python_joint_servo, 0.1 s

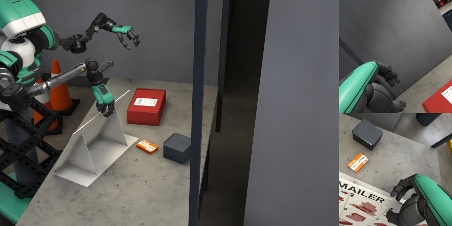R joints 101 53 -74 86 76 -100 58, 561 -294 1042, -31 17 -94, 82 -45 -35, 30, tips 15 25 124, 24 70 126, 6 69 125, -10 40 66, -22 39 59. L joints 46 54 -10 122 47 -72 26, 567 254 1118, 50 -9 -86, -85 15 -50, 36, tips 15 -22 124, 24 -72 125, 6 -72 125, -10 -40 66, -21 -39 60. Torso joints 225. Base. Camera 1120 -1942 2071, -14 84 -52, 99 16 0
right.servo_j([1.759, 0.928, -1.285, 1.497, 1.320, -1.743, 1.017])
right.gripper.move(0.030)
right.move_thumb(0.015, 0.025, 0.124)
right.move_index(0.024, 0.070, 0.126)
right.move_middle(0.006, 0.069, 0.125)
right.move_ring(-0.010, 0.040, 0.066)
right.move_little(-0.022, 0.039, 0.059)
left.servo_j([0.810, 0.934, -0.181, 2.130, 0.815, -1.250, 0.457])
left.gripper.move(0.036)
left.move_thumb(0.015, -0.022, 0.124)
left.move_index(0.024, -0.072, 0.125)
left.move_middle(0.006, -0.072, 0.125)
left.move_ring(-0.010, -0.040, 0.066)
left.move_little(-0.021, -0.039, 0.060)
torso.move(0.225)
base.move(0.000, 0.000, 0.000)

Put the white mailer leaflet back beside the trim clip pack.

right.servo_j([1.768, 0.917, -1.283, 1.477, 1.320, -1.748, 0.998])
right.gripper.move(0.037)
right.move_thumb(0.015, 0.019, 0.124)
right.move_index(0.024, 0.075, 0.125)
right.move_middle(0.006, 0.074, 0.125)
right.move_ring(-0.010, 0.041, 0.066)
right.move_little(-0.021, 0.039, 0.059)
left.move_index(0.023, -0.072, 0.126)
left.move_little(-0.021, -0.039, 0.059)
